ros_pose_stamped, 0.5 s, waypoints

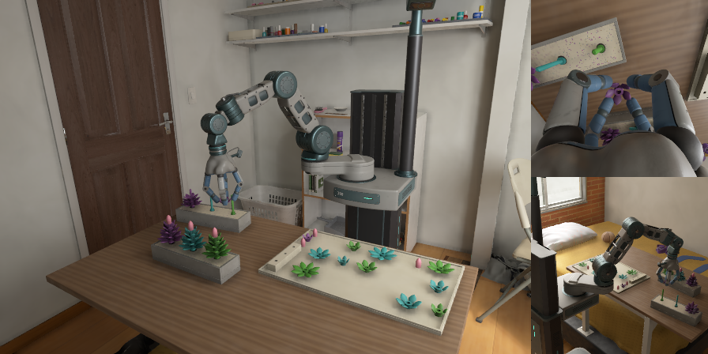R 522 -298 146, -4 5 -100, 79 61 0, 41, tips 0 -29 158, 30 0 158, 0 31 158, -29 0 157. Base. Camera 1450 539 601, -78 -55 -30, -57 82 -4
pose: {position: {x: 0.5218, y: -0.2977, z: 0.1455}, orientation: {x: -0.441, y: -0.897, z: -0.015, w: 0.030}}
gripper: {position: 0.0414}
thumb: {thumb_x: 0.0000, thumb_y: -0.0291, thumb_z: 0.1578}
index: {index_x: 0.0297, index_y: 0.0000, index_z: 0.1577}
middle: {middle_x: 0.0000, middle_y: 0.0313, middle_z: 0.1580}
ring: {ring_x: -0.0288, ring_y: 0.0000, ring_z: 0.1572}
base: {forward: 0.0000, left: 0.0000, turn_left: 0.000}

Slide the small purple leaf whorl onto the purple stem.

pose: {position: {x: 0.4831, y: -0.4871, z: 0.1706}, orientation: {x: -0.368, y: -0.929, z: -0.017, w: 0.029}}
gripper: {position: 0.0263}
thumb: {thumb_x: 0.0000, thumb_y: -0.0264, thumb_z: 0.1570}
index: {index_x: 0.0268, index_y: 0.0000, index_z: 0.1568}
middle: {middle_x: 0.0000, middle_y: 0.0276, middle_z: 0.1570}
ring: {ring_x: -0.0268, ring_y: 0.0000, ring_z: 0.1574}
